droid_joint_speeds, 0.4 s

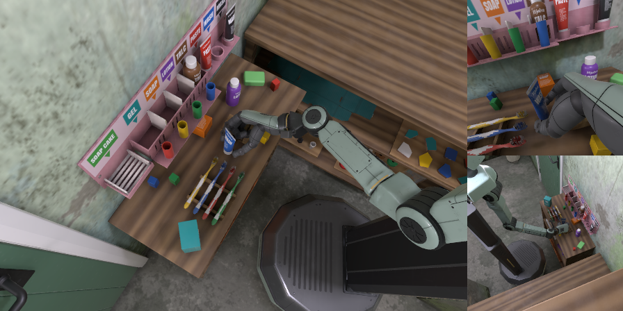R joints 53 -4 78 59 -49 -21, 493 -228 781, 53 50 -68, 69 -73 0, 24, tips 19 26 149, 19 87 150, 8 52 89, -14 48 80. Torso joints 745. Camera 504 155 1654, -3 -37 -93, -99 -11 7

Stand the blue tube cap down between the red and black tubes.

[-0.01, 0.01, -0.04, 0.02, 0.02, -0.03, 0.88, 0.000, 0.010, 0.000, 0.002, -0.014, 0.000, 0.000, 0.000, 0.000, 0.000, 0.000, 0.000, 0.000]
